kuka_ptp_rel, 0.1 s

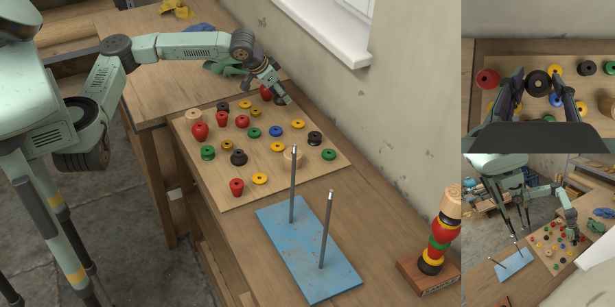R joints -63 96 85 100 101 68 144, 853 103 114, 52 -4 -85, -8 -100 0, 52. Torso joints 596. Base. Camera 217 -881 953, 30 67 -68, 89 -46 -6

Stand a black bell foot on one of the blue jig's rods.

PTP_REL {A1 0.69, A2 1.44, A3 -1.08, A4 1.95, A5 -0.63, A6 1.30, A7 -2.78}
GRIP(43.0)
